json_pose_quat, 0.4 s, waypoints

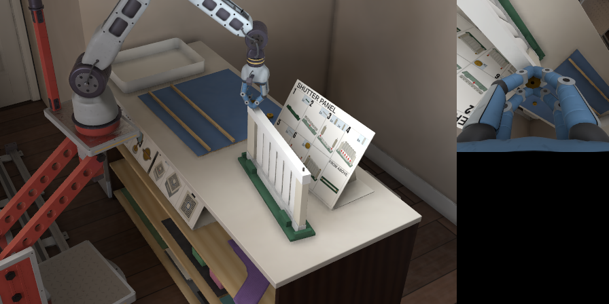R 661 -363 271, 0 0 -100, -58 81 0, 0, tips 19 -3 146, 18 5 147, -18 3 145, -18 -3 145. Base. Camera -586 -1760 1404, 51 63 -58, 78 -63 0
{"arm": {"position": [0.661, -0.363, 0.271], "rotation": [0.001, 0.305, -0.952, -0.002], "gripper": 0.000, "thumb": [0.019, -0.003, 0.146], "index": [0.018, 0.005, 0.147], "middle": [-0.018, 0.003, 0.145], "ring": [-0.018, -0.003, 0.145]}, "base": [0.000, 0.000, 0.000]}

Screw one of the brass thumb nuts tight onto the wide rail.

{"arm": {"position": [0.661, -0.363, 0.269], "rotation": [0.001, 0.236, -0.972, -0.002], "thumb": [0.018, 0.003, 0.143], "index": [0.018, -0.004, 0.143], "middle": [-0.018, -0.003, 0.142], "ring": [-0.018, 0.003, 0.142]}}
